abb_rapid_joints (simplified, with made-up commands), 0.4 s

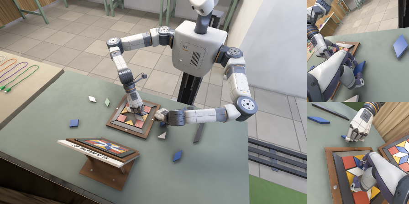R joints 77 49 -80 105 88 -55 -4, 538 -114 17, -5 5 -100, 53 85 2, 24, tips 18 19 106, 16 73 107, 6 43 74, -10 41 65, -22 39 59. L joints 81 29 -83 81 116 -76 -69, 527 49 10, 0 0 -100, 45 89 0, 15, tips 17 -25 107, 17 -66 108, 7 -44 66, -9 -40 59, -21 -40 54. Torso joints 608. Base. Camera 972 234 786, -54 -31 -78, -53 85 3
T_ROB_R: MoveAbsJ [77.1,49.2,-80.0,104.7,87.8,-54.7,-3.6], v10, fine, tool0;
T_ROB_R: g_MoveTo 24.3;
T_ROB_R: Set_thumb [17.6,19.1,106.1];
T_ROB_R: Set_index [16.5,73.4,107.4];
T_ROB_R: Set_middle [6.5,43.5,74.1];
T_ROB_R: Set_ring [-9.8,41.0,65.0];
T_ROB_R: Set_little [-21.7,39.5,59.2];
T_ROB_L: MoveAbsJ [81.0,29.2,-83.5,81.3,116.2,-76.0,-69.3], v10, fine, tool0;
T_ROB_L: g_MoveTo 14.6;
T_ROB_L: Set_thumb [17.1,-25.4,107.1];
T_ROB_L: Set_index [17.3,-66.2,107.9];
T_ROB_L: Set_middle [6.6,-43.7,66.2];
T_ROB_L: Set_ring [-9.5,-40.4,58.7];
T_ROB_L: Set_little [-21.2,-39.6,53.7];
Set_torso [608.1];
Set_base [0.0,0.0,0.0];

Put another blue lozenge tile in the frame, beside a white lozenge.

T_ROB_R: MoveAbsJ [78.8,53.1,-77.4,108.0,94.9,-59.1,-13.3], v100, fine, tool0;
T_ROB_R: g_MoveTo 23.4;
T_ROB_R: Set_thumb [16.3,20.5,106.0];
T_ROB_R: Set_index [16.2,73.6,107.5];
T_ROB_R: Set_middle [5.7,43.7,73.7];
T_ROB_R: Set_ring [-9.8,39.9,65.6];
T_ROB_R: Set_little [-20.8,39.5,59.1];
T_ROB_L: MoveAbsJ [85.0,26.6,-83.4,79.5,117.0,-74.5,-62.2], v150, fine, tool0;
T_ROB_L: g_MoveTo 0.0;
T_ROB_L: Set_thumb [17.1,-31.3,104.5];
T_ROB_L: Set_index [18.5,-58.5,104.8];
T_ROB_L: Set_middle [6.6,-44.8,63.2];
T_ROB_L: Set_ring [-10.4,-41.9,55.9];
T_ROB_L: Set_little [-21.2,-40.6,51.7];
